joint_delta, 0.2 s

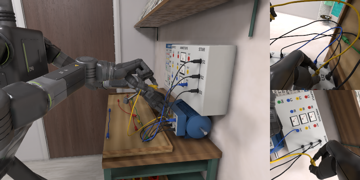R joints 58 56 -66 128 -5 -67 42, 534 -219 276, 75 -34 -58, 66 48 57, 2, tips 16 34 124, 16 57 125, 7 45 63, -10 43 56, -22 41 51. L joints 50 7 -50 64 63 -34 -71, 632 -75 94, 67 -19 -72, 0 97 -25, 4, tips 13 -33 125, 16 -60 126, 7 -45 63, -11 -43 56, -22 -42 51. Torso joints 369. Base. Camera 415 -754 418, 11 96 -28, 99 -11 -1

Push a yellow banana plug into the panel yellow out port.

R500500500501500499500499t501512496i502489496m500499501r500500500l500500500 L497502500505494501506505t501504500i500496499m500500500r500500502l500500500
